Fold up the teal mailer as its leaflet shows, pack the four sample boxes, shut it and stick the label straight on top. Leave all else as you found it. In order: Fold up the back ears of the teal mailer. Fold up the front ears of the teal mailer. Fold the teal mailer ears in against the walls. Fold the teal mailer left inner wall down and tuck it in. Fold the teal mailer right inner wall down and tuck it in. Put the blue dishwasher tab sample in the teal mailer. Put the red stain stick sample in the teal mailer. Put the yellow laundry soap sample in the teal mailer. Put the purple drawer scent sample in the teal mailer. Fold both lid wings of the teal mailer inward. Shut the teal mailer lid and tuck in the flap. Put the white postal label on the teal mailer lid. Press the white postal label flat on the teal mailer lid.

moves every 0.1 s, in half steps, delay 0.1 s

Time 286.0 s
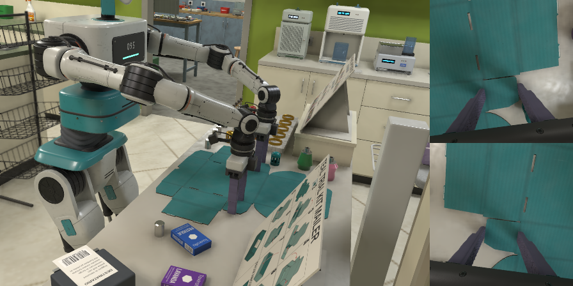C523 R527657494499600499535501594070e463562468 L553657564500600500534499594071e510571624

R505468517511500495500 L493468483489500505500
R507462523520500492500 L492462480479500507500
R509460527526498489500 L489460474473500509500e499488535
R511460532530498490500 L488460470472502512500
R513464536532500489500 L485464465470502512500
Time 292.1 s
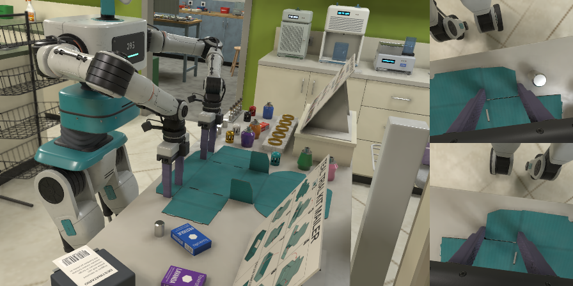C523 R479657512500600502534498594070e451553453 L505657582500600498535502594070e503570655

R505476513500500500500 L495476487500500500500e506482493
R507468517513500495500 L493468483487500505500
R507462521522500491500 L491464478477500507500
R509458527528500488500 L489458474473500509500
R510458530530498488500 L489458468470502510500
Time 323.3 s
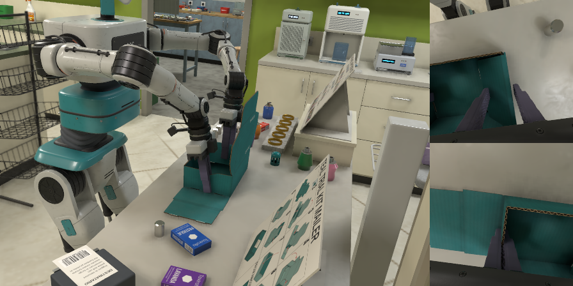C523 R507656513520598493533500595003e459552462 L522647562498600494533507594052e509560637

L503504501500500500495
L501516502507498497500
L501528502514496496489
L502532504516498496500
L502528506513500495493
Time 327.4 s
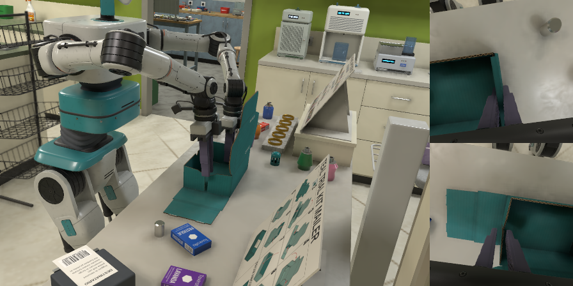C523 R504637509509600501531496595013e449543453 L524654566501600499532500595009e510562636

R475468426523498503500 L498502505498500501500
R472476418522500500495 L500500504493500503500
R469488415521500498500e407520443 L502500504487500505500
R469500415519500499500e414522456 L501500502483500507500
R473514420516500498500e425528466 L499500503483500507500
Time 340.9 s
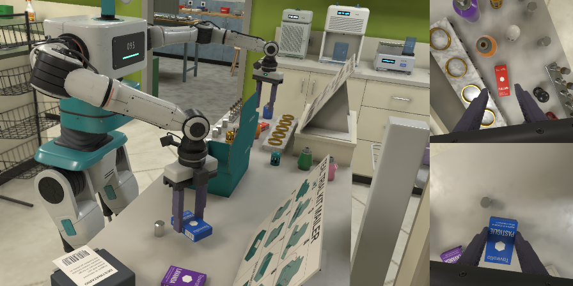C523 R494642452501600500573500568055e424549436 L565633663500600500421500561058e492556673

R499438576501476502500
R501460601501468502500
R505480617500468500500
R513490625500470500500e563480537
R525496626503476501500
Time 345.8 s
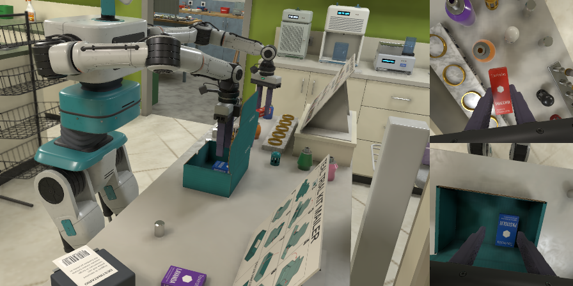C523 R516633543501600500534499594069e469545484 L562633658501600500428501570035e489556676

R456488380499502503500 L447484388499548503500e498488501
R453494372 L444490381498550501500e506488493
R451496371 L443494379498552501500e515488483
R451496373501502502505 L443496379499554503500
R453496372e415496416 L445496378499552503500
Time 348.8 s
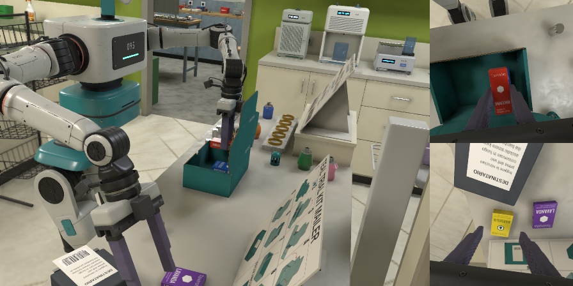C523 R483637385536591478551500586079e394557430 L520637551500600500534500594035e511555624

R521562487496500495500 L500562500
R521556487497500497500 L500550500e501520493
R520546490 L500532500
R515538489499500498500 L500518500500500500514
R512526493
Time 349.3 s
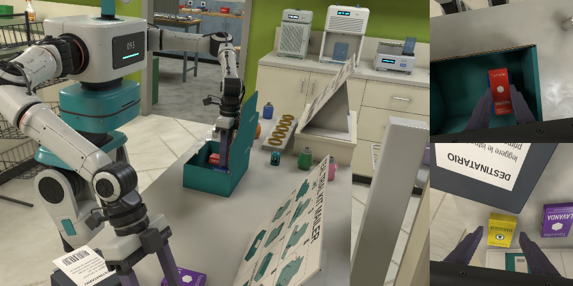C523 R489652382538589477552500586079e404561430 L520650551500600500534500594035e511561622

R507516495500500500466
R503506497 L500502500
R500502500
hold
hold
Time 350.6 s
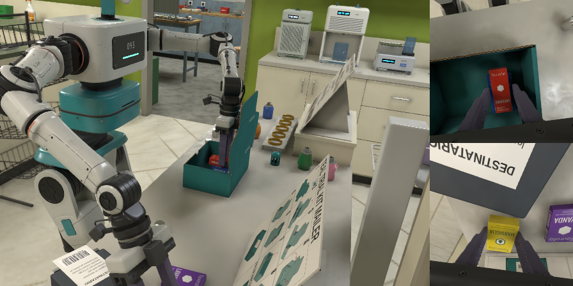C523 R490655381538589477552500586057e405561430 L520646551500600500534500594049e511558624

R501438502 L506426530500516500500
R499416509 L512432549500528500500e493462551
R502412530502498504500 L519448572500542500500e489472567
R503424553503498507500 L526464589500554500500e485484578
R505448585505496511500 L532474597501560502500
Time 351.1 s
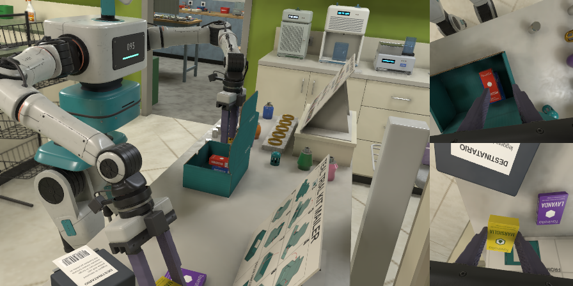C523 R490636386537590477551501586057e398556430 L523629564501600499558500582049e508550640

R507472610506494515500 L532476597503562501500
R507488625509494516500 L535476585502562499500
R505496632509494516500 L538478571502562499500
R506496634509492516500 L540478550502564499500
R507498636510492518500 L542478532502564499500e495494509
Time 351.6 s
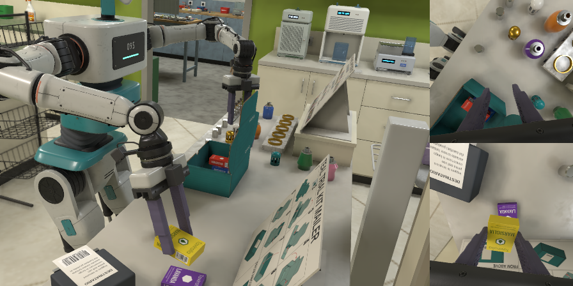C523 R491630417526595484547503588057e401553430 L532622587500600500593500536049e502550657

R507498636511494517500e556476509 L543478521502562499500e501492497
R507498636511494517500e561474511 L545478514500562500500e501490493
R505496637511492517500e570478516 L540478512500556500500
R505496637510492518500e574478521 L534482510502548499500
R506496634510494513500e576480527 L525488507502534499500
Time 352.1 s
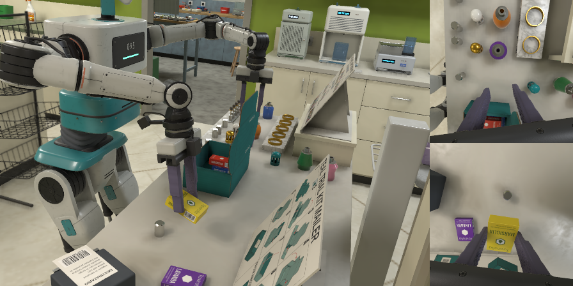C523 R492629454511599493540502592057e418546434 L544616592500600500598500480049e503548655

R510498632508494508500 L515494505501522497500
R518498631503494497500 L507496501499510498500
R524498631498496486500
R532500628493496473500e569480545
R537502625488496466500e576474557
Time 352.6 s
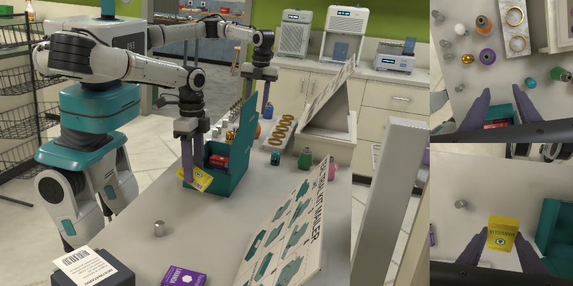C523 R497629490513599494536500593057e438542445 L547615593500600500594500467049e503548654

R543502625487496464500
R545504622489496468500
R542508610494498474500
R536510591497500482500
R529510564498500490500
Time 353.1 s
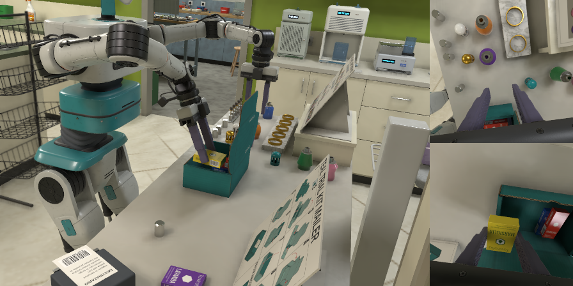C523 R507631523540590485534500594057e461541468 L547615593500600500594500467049e503548654

R520508537
R510504518
hold
hold
hold
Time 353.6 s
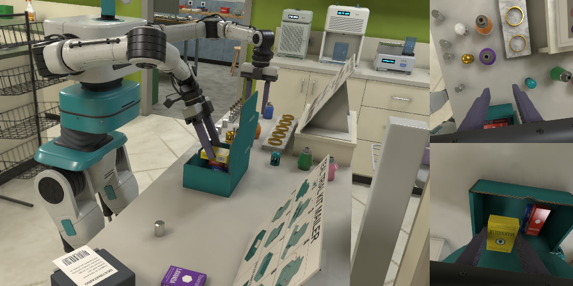C523 R511632530543589485534500594057e464543473 L547615593500600500594500467049e503548654

R499514498
R499534498
R500560500
R500578500
R500576500500498500500
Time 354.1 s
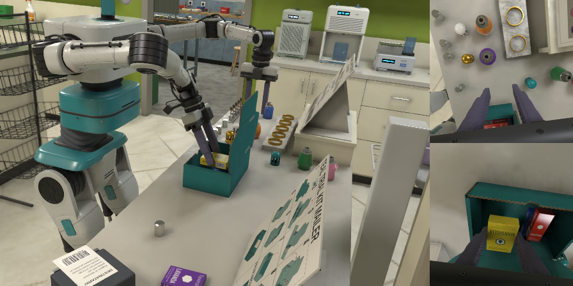C523 R511642530543589485534500594057e466550475 L547615593500600500594500467049e503548654

R500562500
R498540501
R500522500500500500513
R500508500
hold
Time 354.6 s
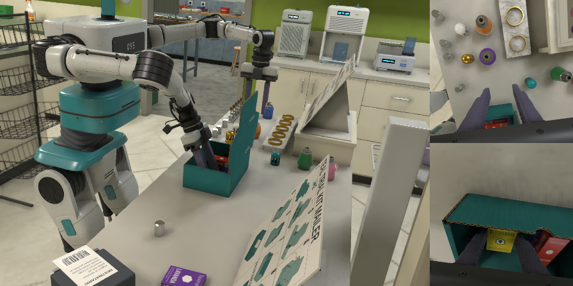C523 R511655530543589485533500594057e467557477 L547615593500600500594500467049e503548654

hold
R500496500
R500484500
R497468499
R497442497502502499500e490458487
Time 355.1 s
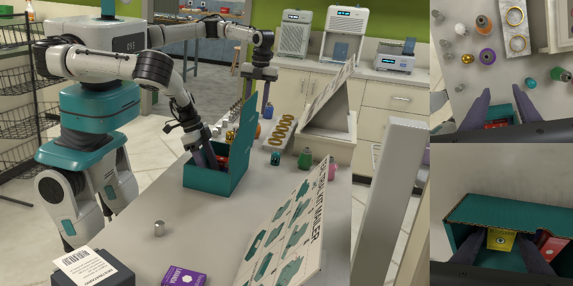C523 R511652530543589485533500594070e467554476 L547615593500600500594500467049e503548654

R494420492503504501500e483442479
R488416470508512508500
R479428446514522512504
R472452416520534516500
R462474394524544522506
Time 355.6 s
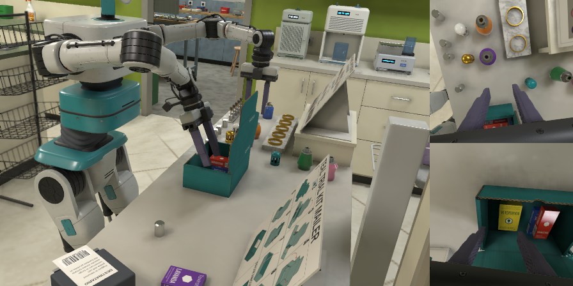C523 R507633521536592487544495589070e456542461 L547615593500600500594500467049e503548654

R457486381526550526500
R459492376522554528503
R460496378518558527500e424508443
R464496383514560524500e432504457
R472498392510562518500
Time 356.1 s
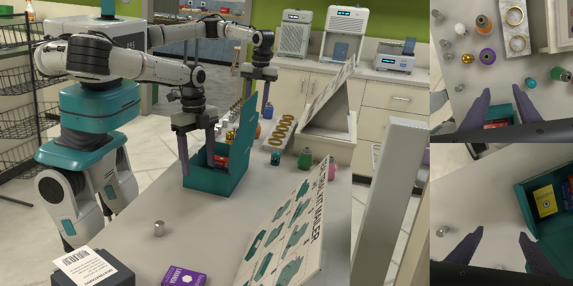C523 R497629488509600497584494555079e434545441 L547615593500600500594500467049e503548655

R483500401505566513500 L500500500
R491504411503572507500
R497506419501576502500
R500506422498576501500
R502504421498576501500e482502492
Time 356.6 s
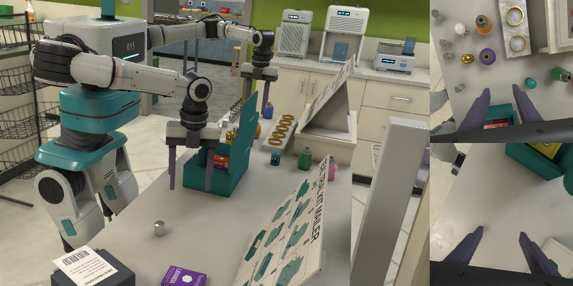C523 R493630463500600501599500490079e424548436 L547615593500600500594500467049e503548655

R502504421500576500500e484502494
R502504421499576498500e487502495
R500506422498576501500
R502504421498576501500
R500506422497576499500
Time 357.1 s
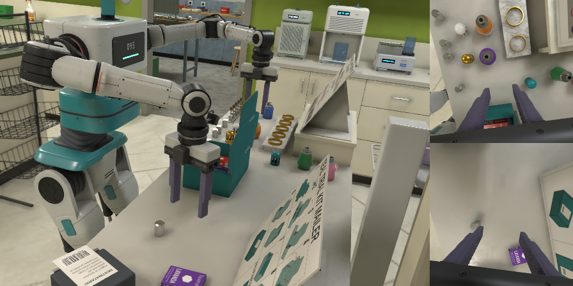C523 R494631441499600501567501426079e421549435 L547615593500600500594500467049e503548655

R500506422497576499500
R500506422500576500500
R503506423500574500500
R502504432497568499500e515498505
R502502443497556499500
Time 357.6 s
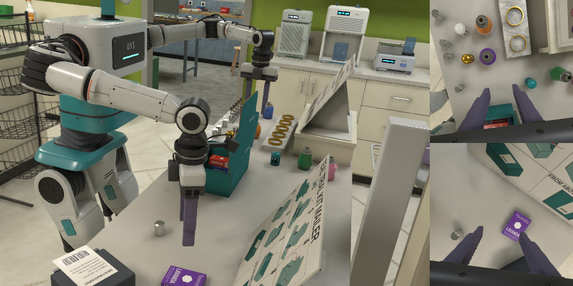C523 R494633420500600501501501400079e423551435 L547615593500600500594500467049e503548655

R502500458497540499500
R500504474498526501500
R501502487
R500500496500502500500
hold
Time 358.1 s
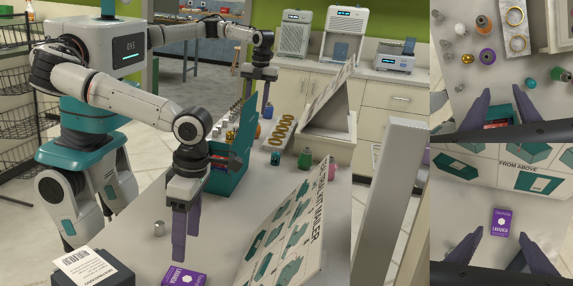C523 R495633412500600500473500404079e425551436 L547615593500600500594500467049e503548654

hold
R500512500
R498526501
R498546501
R498562501
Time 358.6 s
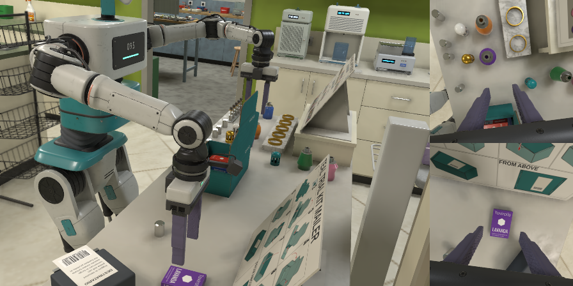C523 R494637412500600500473500404079e426554436 L547615593500600500594500467049e503548654

R498566501
R498560501
R498552501
R500542500
R500528500
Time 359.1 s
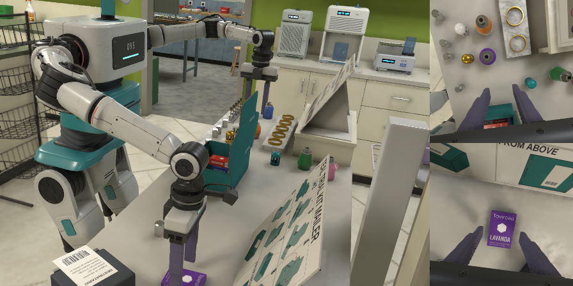C523 R494653412499600500473500404079e428561437 L547615593500600500594500467049e503548654

R500518500499500498466
R500508500
hold
hold
hold
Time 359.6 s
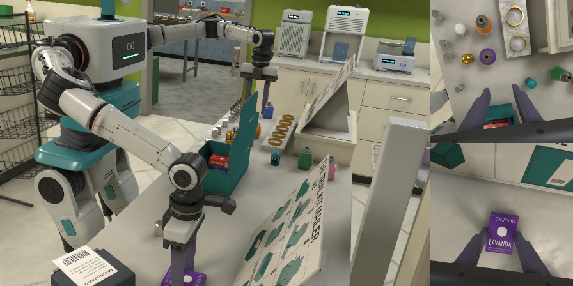C523 R494657412500600500473500404056e428562437 L547615593500600500594500467049e503548654

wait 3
R500498500
R500486500
R500466500
R501438502
R500416504501496502500
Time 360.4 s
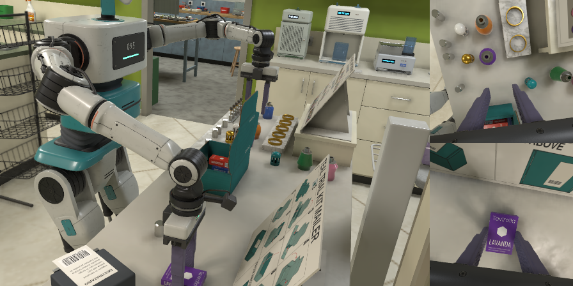C523 R494652412500600500473500404056e426558436 L547615593500600500594500467049e503548654

R500412515501484502500
R500420530501470502500e480460498
R498446548501454502500e484468498
R500470563501440502500
R500488572501430502500
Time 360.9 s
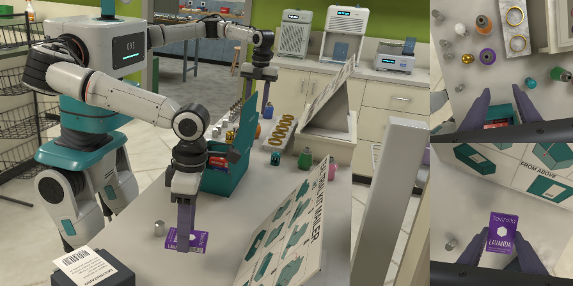C523 R494632420500600500501500400056e421550435 L547615593500600500594500467049e503548654

R502494577502424499500
R501498580502422499500
R500496578502424499500
R498496579501424502500e506488504
R500496578501424502500
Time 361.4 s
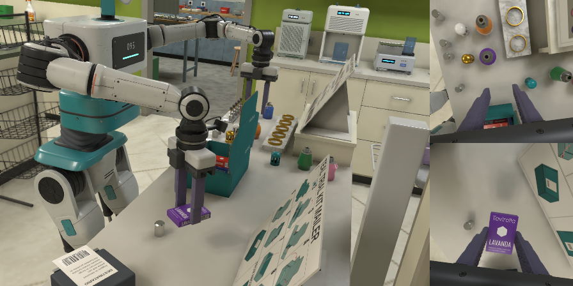C523 R494630442500600500568499426056e420548435 L547615593500600500594500467049e503548654

R501496580501424502500
R499498581503424501500
R500496578502424499500
R500496578502422499500
R502496582501422502500e532490515
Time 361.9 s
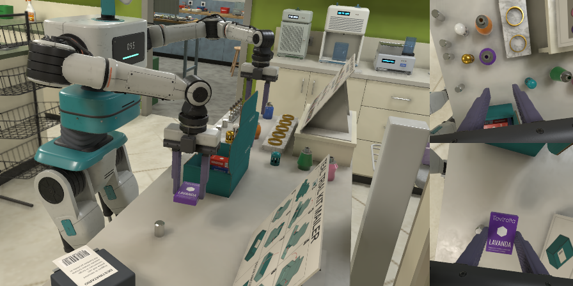C523 R493629463500600500600500491056e425547437 L547615593500600500594500467049e503548654

R505498585501424502500e541490520
R514498592500424500500e550492527
R523500601502424499500e563494537
R533500614502426499500
R540500622500428500500
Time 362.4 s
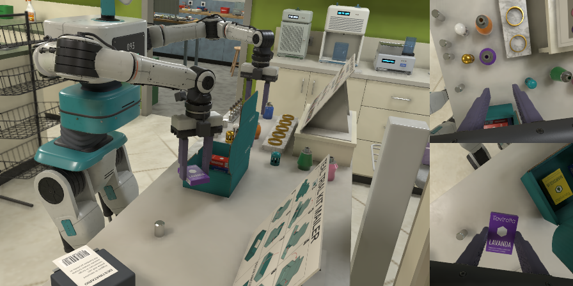C523 R497629489500600500580500561056e441545446 L547615593500600500594500467049e503548654

R546504626500432500500
R547508623502440499500
R545510609502456499500e569508582
R540510592501472497500
R530510566501486497500
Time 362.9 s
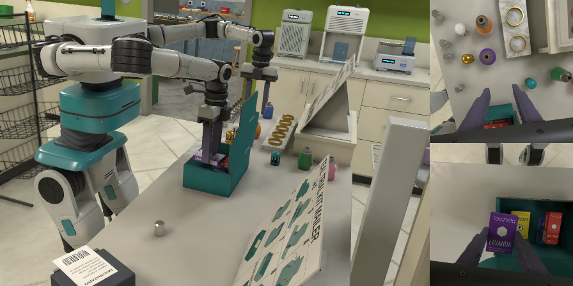C523 R509631522499600500537501593056e462547468 L547615593500600500594500467049e503548654

R519508540
R510504518
hold
hold
hold
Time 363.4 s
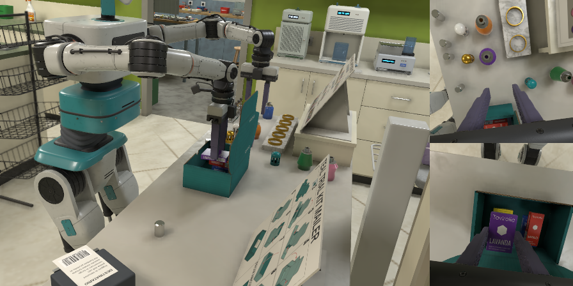C523 R512632529500600500533500594056e465549473 L547615593500600500594500467049e503548654

R499514498
R500530500
R500550500
R502562499
R500560500
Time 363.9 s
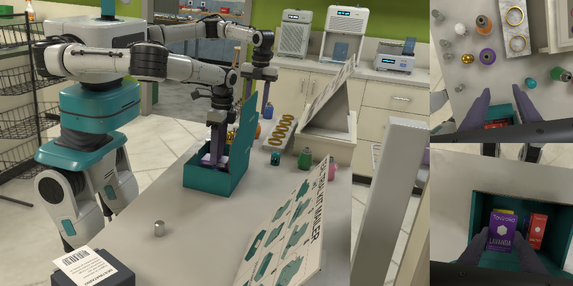C523 R512640529500600500533500594056e466554474 L547615593500600500594500467049e503548654

R500548500
R500532500
R500518500500498500514
hold
hold
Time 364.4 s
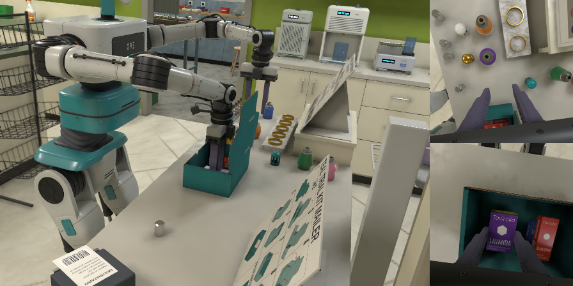C523 R512649529499600500533500594056e467558475 L546615593501600500594499467049e503548654

hold
hold
hold
hold
hold
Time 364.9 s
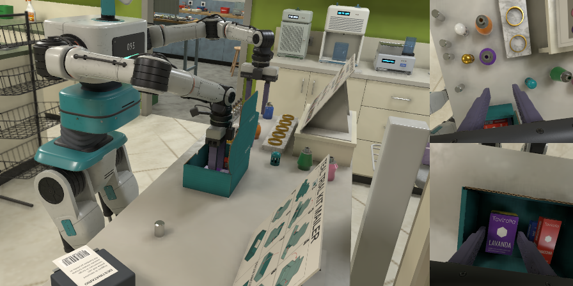C523 R512650529500600500532500595070e467559475 L546615593500600500594500467049e503548654

R500488500 L498500490
R500474500 L500500478
R497454499500502500500 L511500463
R494438496500504500500 L526500452
R492432486500512500500e486456482 L537500448
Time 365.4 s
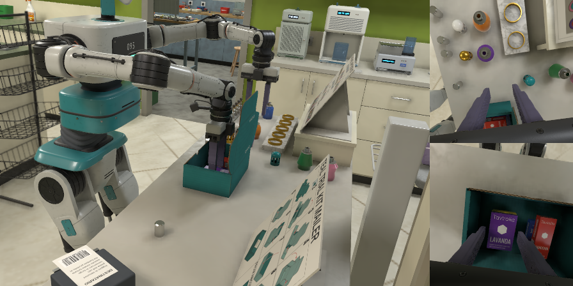C523 R511643529500600500533500594070e465553473 L548615587500600500594500467049e506548647

R484434472501522502500e477454471 L544500454
R476446454501538502500 L537500465
R470458439500550500500 L526500478
R466468430500556500500 L513500490
R465472426501560502500
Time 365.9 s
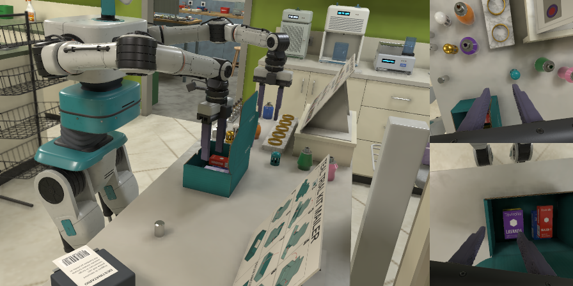C523 R506627517501600500562499578070e456544460 L557615578500600500594500467049e509549635

R470474428499562503500
R478476431499562503494
R490478439500562500500
R502480447500562500488e473484483
R513480453499562503500
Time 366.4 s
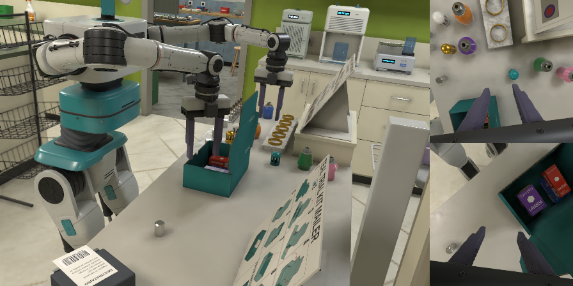C523 R500621499501600500595499530062e444540449 L557615578500600500594500467049e509549635

R522480458499560503495
R525484461500556500500
R533484465499552498500
R548486469500542500500
R562492478500528500500
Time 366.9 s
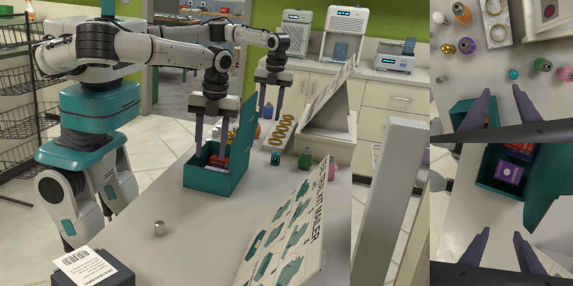C523 R508616488500600500597500477053e445539451 L557615578500600500594500467049e509549635

R570498486498514501500
R568500491497504499497
R552500494499500498500
R532500498
R514500498 L500500500
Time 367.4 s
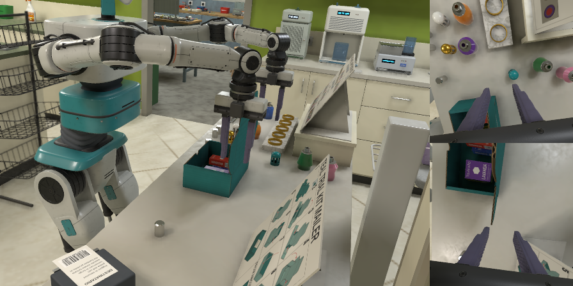C523 R524615485499600500594501467053e454541459 L557615578500600500594500467049e509549635

R504500500
hold
hold
hold
hold
R500500506 L495500489
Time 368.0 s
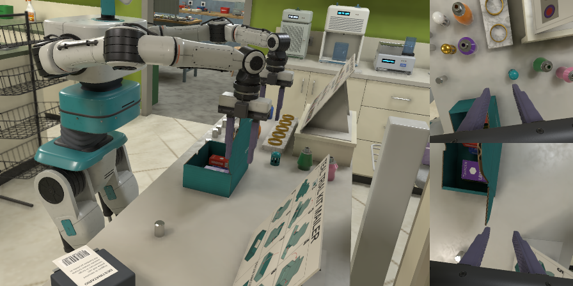C523 R525615485500600500594500467050e455541460 L557615578500600500594500467049e509549635

R501500513 L490500480
R501500513 L489500483
R500500511e502492506 L492500490
R498500512 L493500494
R494500511 L490500496
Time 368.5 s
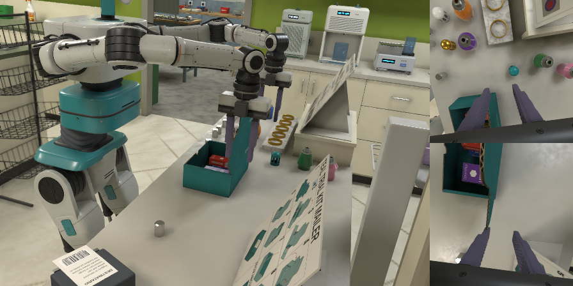C523 R525615488500600500594500467050e455540461 L555615574501600500594500467049e509548634

R488500514 L481500497
R484500518 L474500496
R479500522 L470500495
R478500524 L466500492498500501503
R479500528 L465500489
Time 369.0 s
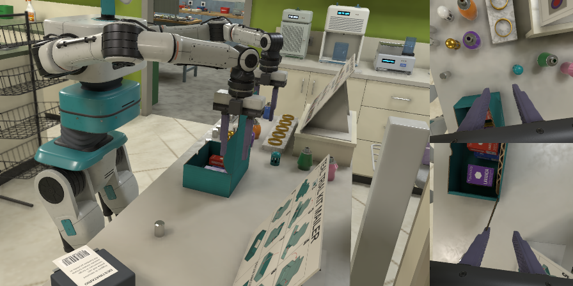C523 R520615490500600499595500468050e453539459 L550615575501600501594499466049e508548638

R481502532502502499514 L466500486498500501515
R489502535504502498500 L471502482496498502500e499496503
R497500534506502498522 L476502478494498502517e499494498
R503500538507500497500 L478500472493500503500
R505500539509500496500 L478500468491500504500
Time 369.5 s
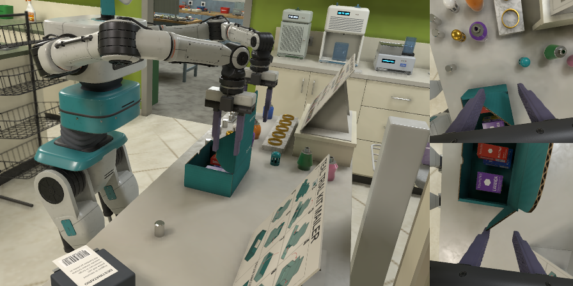C523 R516615498501600501594500467062e453538459 L542615571500600498594499466072e508547639

R508500540510500498500 L481500465491498504500
R512500540509502496497 L484502461491498504497
R514502540509502496500 L486502462491500504500
R512502538509500496479 L485500465491500504479
R514500533509500496500e508502508 L488498466491500504500
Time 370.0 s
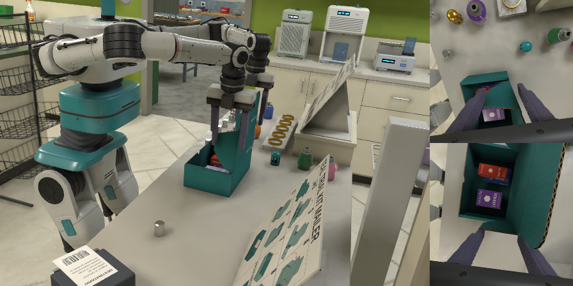C523 R519615509503599510594500467062e455540461 L537615561497599490594500466068e509549636

R519498529509500496481e508500510 L492500466491500504475
R518500523507500497500 L498500470493500503500
R517500519506500498485 L500502474494500502485
R516500513 L504500479
R516502508502502499491 L506500482500500500490
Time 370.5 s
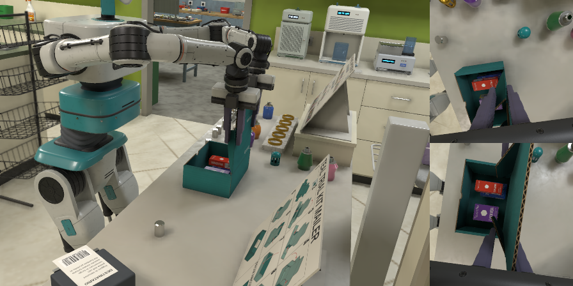C523 R523615516505599516595500467019e458541464 L537615554494599484594500467019e509550633

R515500505 L509500485
R512500502500500500497 L509502490498500501497
R509500501
L501500497499500498500
hold
